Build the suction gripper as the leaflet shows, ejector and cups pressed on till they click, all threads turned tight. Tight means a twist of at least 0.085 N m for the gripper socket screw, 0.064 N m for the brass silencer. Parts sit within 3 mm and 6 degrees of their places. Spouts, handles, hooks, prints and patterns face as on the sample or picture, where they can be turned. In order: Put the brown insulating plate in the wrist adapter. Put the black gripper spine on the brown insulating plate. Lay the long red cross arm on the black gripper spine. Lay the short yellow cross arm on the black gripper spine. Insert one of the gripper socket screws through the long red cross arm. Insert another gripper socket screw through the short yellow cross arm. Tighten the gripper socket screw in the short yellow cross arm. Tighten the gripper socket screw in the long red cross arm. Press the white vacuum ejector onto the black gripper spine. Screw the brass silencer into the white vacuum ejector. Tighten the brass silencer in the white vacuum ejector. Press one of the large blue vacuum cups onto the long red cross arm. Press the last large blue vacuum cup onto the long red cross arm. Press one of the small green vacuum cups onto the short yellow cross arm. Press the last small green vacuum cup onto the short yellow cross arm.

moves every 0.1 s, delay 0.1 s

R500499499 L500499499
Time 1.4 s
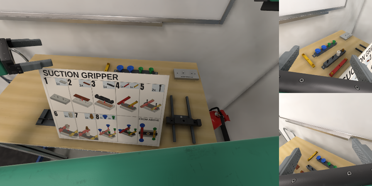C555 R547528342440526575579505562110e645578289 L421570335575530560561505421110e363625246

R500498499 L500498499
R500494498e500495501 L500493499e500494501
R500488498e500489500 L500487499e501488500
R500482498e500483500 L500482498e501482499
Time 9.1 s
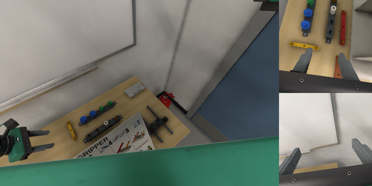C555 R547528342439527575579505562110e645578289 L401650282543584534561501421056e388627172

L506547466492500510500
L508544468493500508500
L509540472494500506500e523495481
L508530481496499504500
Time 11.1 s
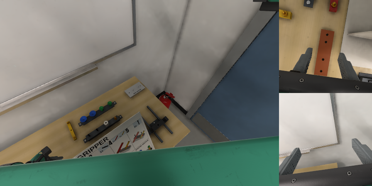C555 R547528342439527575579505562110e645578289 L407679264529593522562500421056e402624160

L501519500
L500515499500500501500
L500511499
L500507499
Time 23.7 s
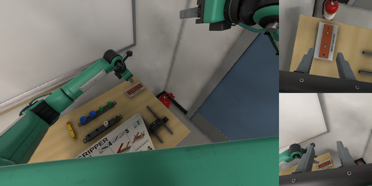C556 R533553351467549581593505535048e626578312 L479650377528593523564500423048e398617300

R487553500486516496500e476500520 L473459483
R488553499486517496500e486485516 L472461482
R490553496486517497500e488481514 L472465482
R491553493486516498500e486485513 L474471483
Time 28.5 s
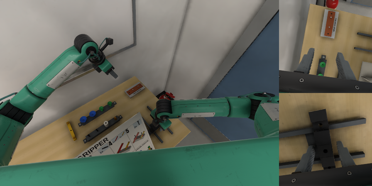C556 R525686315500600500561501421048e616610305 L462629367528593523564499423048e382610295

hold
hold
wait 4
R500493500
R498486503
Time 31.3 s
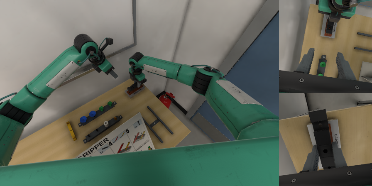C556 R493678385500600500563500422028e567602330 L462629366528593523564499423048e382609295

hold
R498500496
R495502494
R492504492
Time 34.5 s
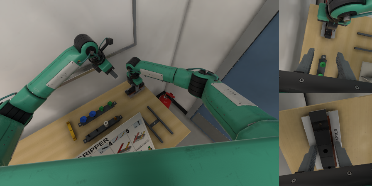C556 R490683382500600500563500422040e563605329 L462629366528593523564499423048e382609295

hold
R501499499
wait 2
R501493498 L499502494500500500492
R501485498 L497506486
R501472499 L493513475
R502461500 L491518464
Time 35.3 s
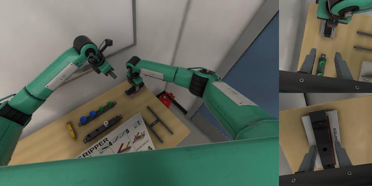C556 R490680382500600500563500422040e565603330 L461631363528593523564499423040e379611290

R505453501 L488522457
R508449503 L487523454
R511449505 L487524453500499500500
R515450507 L488523453
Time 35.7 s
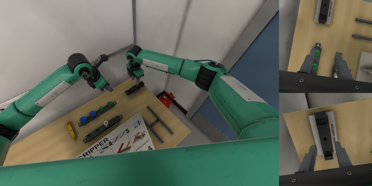C556 R492660383500600500563500422040e571594333 L456641345528593523564500423040e369615275

R518451509 L488523453
R520452510 L487524453500500499500
R519456510 L487524453
R518462509 L487523453
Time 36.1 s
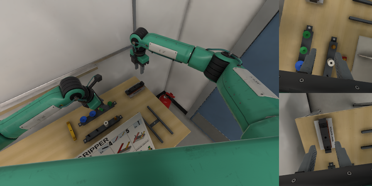C556 R499639388500600500563500422040e577584335 L450651325529593524565499424040e359615257

R515474507 L487524453
R511485505 L487525454500499500500
R505494502 L488525454
L488525455
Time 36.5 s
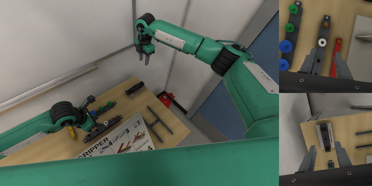C556 R504630391500600500563500422040e580580336 L444662306529593524565500424040e351610239

R501499499 L489526459
L491526465
L494521475
L497514486500499500500
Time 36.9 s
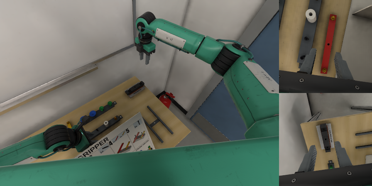C555 R505630391500600500563500422040e580580336 L440673290529593524565500424040e347605227

L499507495
hold
hold
hold
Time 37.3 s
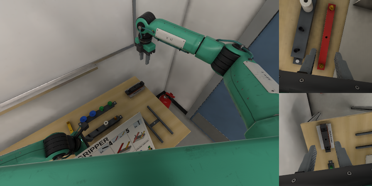C555 R504630391500600500563500422040e580580336 L439676288529593525566500425040e347605226

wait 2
L502499500
hold
L502499500
hold
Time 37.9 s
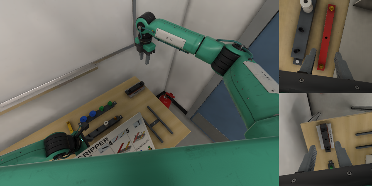C555 R504630391500600500563500422040e580580336 L439676288529593525566500425040e347605226

hold
L502504500
L503509502500501500500
L504516503
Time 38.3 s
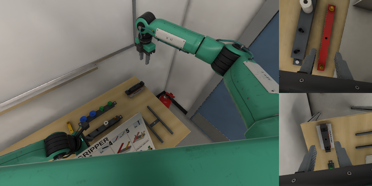C555 R504630391500600500563500422040e580580336 L440677289529593524566500424040e348607227

L505520503
L504519501
L502515500
L501511499
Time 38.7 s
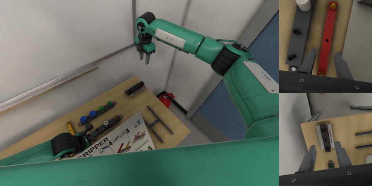C556 R504630391500600500563500422040e580580336 L441685290529593524565499424040e351611226

L500508499
L500504499
hold
hold
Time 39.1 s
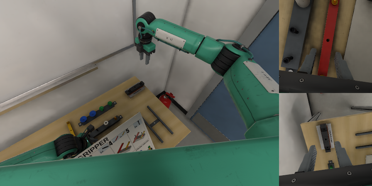C555 R504630391500600500563500422040e580580336 L441688290529593524565499424040e351612226

L501499499500500500469
hold
hold
hold
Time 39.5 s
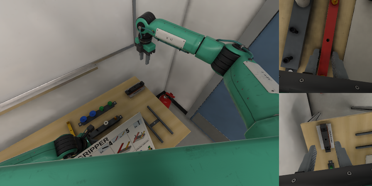C555 R504630391500600500563500422040e580580336 L441688290529593524565499424019e351612226

hold
hold
L501492500
L501483501501499501500
L501469505501494500500
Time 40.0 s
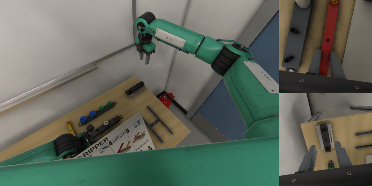C556 R504630391500600500563500422040e580580336 L441685290529593524565500424019e351611226

L501458511500488500500
L503455523500482500500
L506459536500477500500
L509468545500475500500
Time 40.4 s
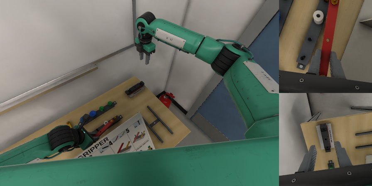C555 R504630391500600500563500422040e580580337 L442668300522593531582500443019e353615232

L512477550500475500500e533537540
L516486552500475500500e541537545
L519491553501475501500
L522496552501475501500
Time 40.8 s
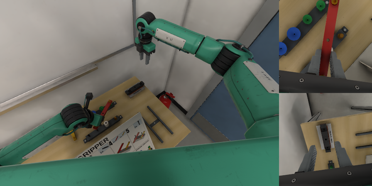C556 R504630391500600500563500422040e580580336 L449661325507593537598500482019e369630249

L525501549500475500500e548521548
L527504547500475500500e540505555
L529506546501476500500e535493559
L531508544501476500500e535487558
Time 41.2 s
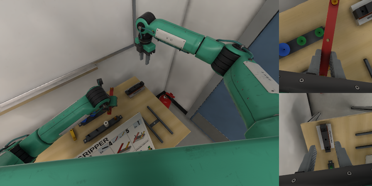C556 R504630391500600500563500422040e580580336 L458663343495593537599500514019e387634271

L533509542500475500500e538483556
L535510538500475500500e541480553
L537512535501476500500e544478549
L537514531501479500500e543476544
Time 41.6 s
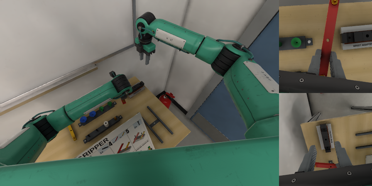C556 R504630391500600500563500422040e580580336 L473668360481593532587501548019e404627293

L534515526501483499500e540476537
L524513517500489499500e528480526
L513510508e516485516
L505506502501499500500e506492507
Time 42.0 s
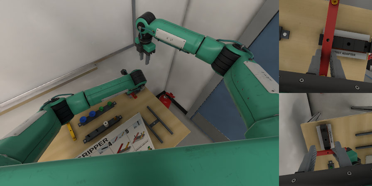C556 R504630391500600500563500422040e579580335 L484675368476593529578500563019e416618305

hold
hold
hold
hold
hold
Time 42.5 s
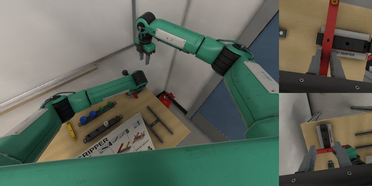C556 R504630391500600500563500422040e580580336 L484675368476593529578500563019e417617306

L499498499
L498498499
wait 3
L500499499
L501500499e502496504
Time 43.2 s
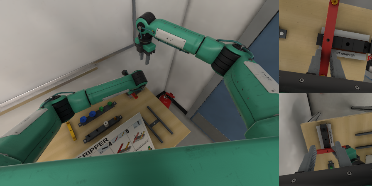C556 R504630391500600500563500422040e580580336 L484675369476593529578500563019e416617306

L501502499e502493506
L500503499e502493505
L499504498e502496503
L499505498e502499502
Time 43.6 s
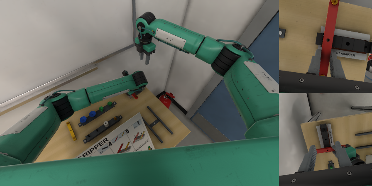C556 R504630391500600500563500422040e580580336 L484677368476593529578500563019e416615307

L500504499
L500504499
L500504499
L499505499
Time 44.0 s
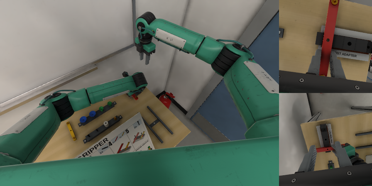C556 R504630391500600500563500422040e580580336 L484679369476593529578500563019e416616307

L499503499
hold
hold
L500500499500500500513
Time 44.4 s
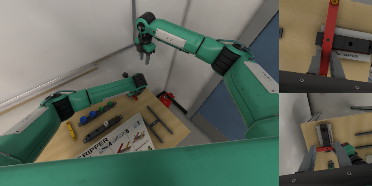C556 R504630391500600500563500422040e580580336 L484680369476592530578500563019e417616307

L500499499
L500498499
hold
hold
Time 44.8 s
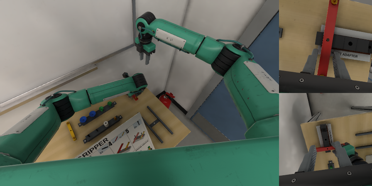C556 R504630391500600500563500422040e580580336 L484680369476592530578500563032e417616307

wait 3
R502496501501497499500 L500492499
R504492505502492498500 L499485498
R507487509506481495500 L497479497
R509483513509471493500 L493477494500500500504
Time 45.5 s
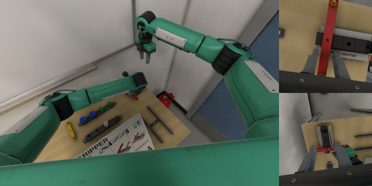C556 R506628393502600502569500428040e580577336 L484676368476592530578500563032e415614308

R510480515511465492500 L482480484499500499500
R509479516513463493500 L469486474
R508479516514463495500 L460492468498501499500
R507479516514463497500 L458495465498501499500
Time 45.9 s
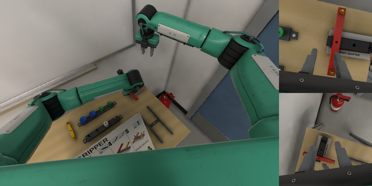C556 R510620400506597522596500472040e586570336 L475668361477593529578499563036e401613303

R507480516513464499500 L457497464498500499500
R506482514512468500500e523492493 L457498464498500499500
R505487511509478501500 L457500464497501499500
R504493508505488501500 L456501464497501499500
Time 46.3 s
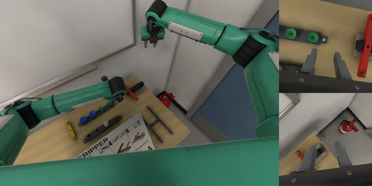C556 R513612407492592539598499520040e595567333 L457667346479594527579499562036e381612292

R501497504502495501500 L456502464498500498500
L457502465498500498500
L457502464498501499500e461483463
R501499498 L457502464498501499500e462480461
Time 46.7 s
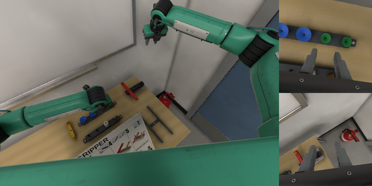C556 R513612409489590541596500527040e597567333 L436668330482595524579499561036e363607275

L458503464498500499500e464478460
L458504465497500499500
R500499499 L458505465497501499500
L458506465498501498500
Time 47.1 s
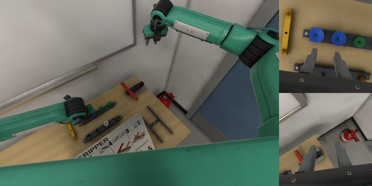C556 R513612409489590541596500527040e597567333 L420670317484596522580500560036e348597257

L460508467
L465509470499500499500
L476510478
L487509488499500500500
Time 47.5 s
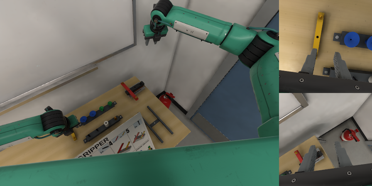C555 R513612409489590541596500527040e597567333 L404674304486597520580499560036e341587241

L495505495
hold
L501499499
hold
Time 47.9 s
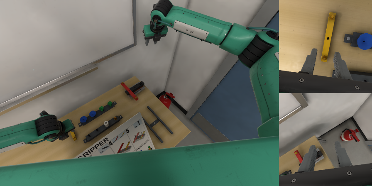C556 R513612409489590541596500527040e597567333 L402676302486597519580500560036e340586240

L501499499
hold
hold
L502499500
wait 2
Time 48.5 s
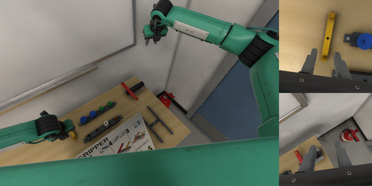C556 R513612409489590541596500527040e597567333 L402676302486597519580500560036e341587240

hold
L501504499
L501509500
L502516500
L501521501
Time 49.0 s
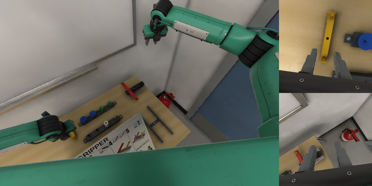C556 R513612409489590541596500527040e597567333 L402680302486597519580500560036e341589241

L502520501
L501516500e504507507
L501511499
L501507499
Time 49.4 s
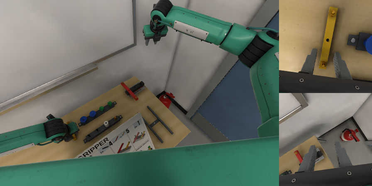C556 R513612409489590541596500527040e597567333 L402688303486597519580500560036e343592243

hold
L500500499
L500499499500500501471
hold
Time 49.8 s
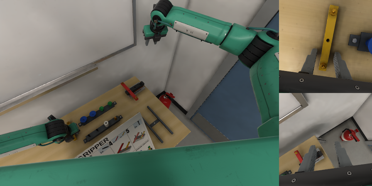C556 R513612409489590541596500527040e597567333 L402689303486597519580500560032e343593243

hold
hold
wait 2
L501493499
L503485501
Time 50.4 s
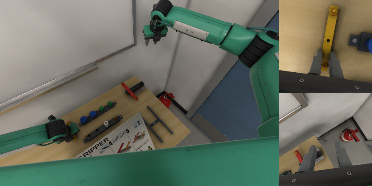C556 R513612409489590541596500527040e597567333 L402689303485597519580500560015e343593243

L511476507
L520471515
L530472523
L537478528
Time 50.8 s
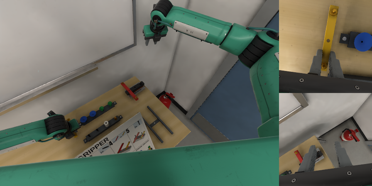C555 R513612409489590541596500527040e597567333 L408679307485597519580500560015e345594249

L541484531e522522543
L541488532e526521545
L542490532501499500500e530521544
L542492532e533520542
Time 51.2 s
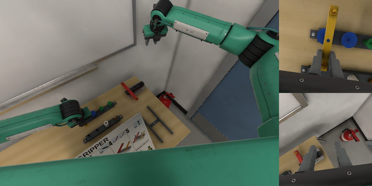C556 R513612409489590541596500527040e597567333 L424672321485597519580500560015e355603266

L542493532e535517541
L542495532
L542496532
L542497532501499500500
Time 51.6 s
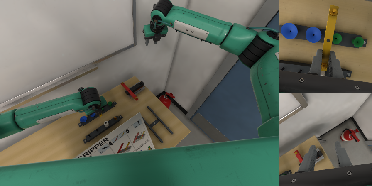C556 R513612409489590541596500527040e597567333 L442670335485597519579500561015e370610283

L542497533
L541498532
L541498532
L542499532501499500500
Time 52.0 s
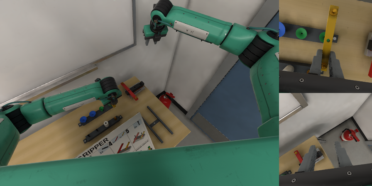C556 R513612408489590541596500527040e597567333 L460670349485597519579500562015e388613296

L542499532
L541499533
L541500533
L541502532
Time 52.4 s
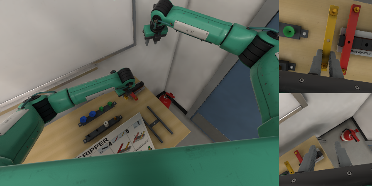C556 R513612408489590541596500527040e596567333 L477670363485597519578500562015e408613306

L541502532501499500500
L540503532
L538504531
L533507527501500499500
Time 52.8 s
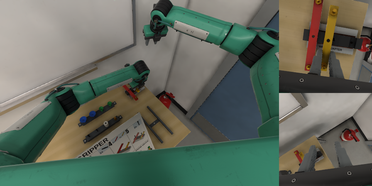C556 R513612408489590541596500527040e596567333 L495672377484597518578501563015e431609313

L522507518
L512506510
L503504504
hold
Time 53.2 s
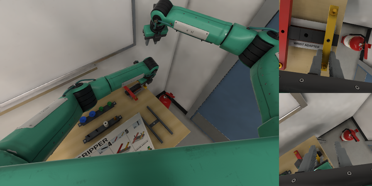C556 R513612408488590541596500527040e596567332 L504675384485597519578500563015e442608314

hold
hold
hold
hold
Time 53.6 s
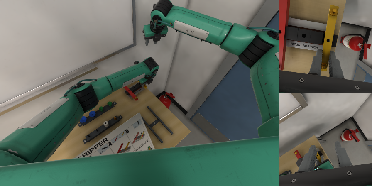C556 R513612408488590541596500527040e596567333 L504676385485597519578500563015e442608314

L498499498
hold
L497498498
hold
hold
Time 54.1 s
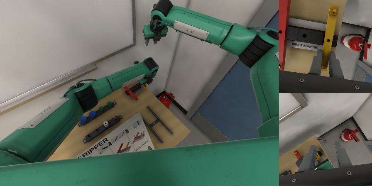C556 R513612408489590541596500527040e596567333 L503676384485597519578500563015e441608314

L500499499
hold
L500500498499500499500
L500501497498500499500
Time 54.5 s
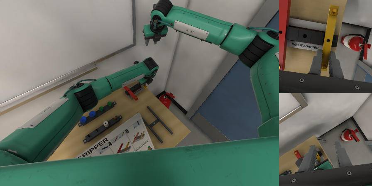C556 R513612408488590541596500527040e596567333 L503676384485597519578500563015e441608314

L499503498
L499503498
L499503498
L499503499
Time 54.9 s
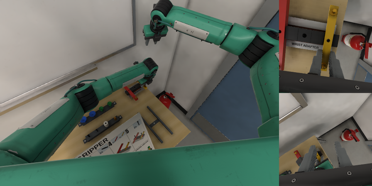C556 R513612408489590541596500527040e596567333 L503677384486598517578500563015e442608313

L499503499
L499503499
L500504499
L500505499
